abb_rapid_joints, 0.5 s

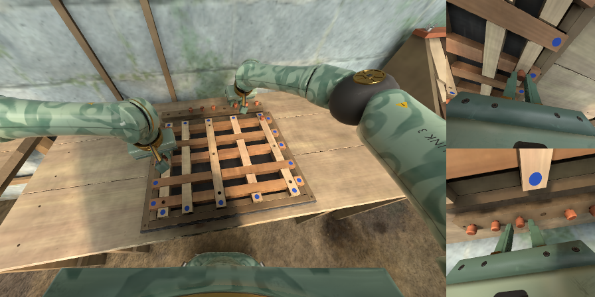R joints 101 6 -110 49 100 -56 51, 737 -56 35, 48 12 -87, -25 97 0, 32. L joints 102 47 -102 128 100 -101 134, 446 192 48, 23 8 -97, -33 95 0, 16. Torso joints 241. Base. Head 0 54. Camera 182 0 453, 59 0 -81, 0 -100 0
T_ROB_R: MoveAbsJ [100.7,5.7,-110.0,48.8,99.6,-56.4,51.1], vmax, fine, tool0;
T_ROB_R: g_MoveTo 31.5;
T_ROB_L: MoveAbsJ [101.7,47.3,-101.5,128.5,99.7,-101.1,133.9], vmax, fine, tool0;
T_ROB_L: g_MoveTo 16.5;
Set_torso [241.4];
Set_base [0.0,0.0,0.0];
Set_head [0.0,54.0];

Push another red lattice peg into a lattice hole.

T_ROB_R: MoveAbsJ [100.4,5.5,-110.0,48.5,99.4,-56.2,50.9], vmax, fine, tool0;
T_ROB_L: MoveAbsJ [100.1,47.3,-101.9,128.0,97.5,-100.2,133.5], vmax, fine, tool0;
T_ROB_L: g_MoveTo 0.0;
Set_base [-0.1,-0.1,0.0];
Set_head [-0.2,54.2];
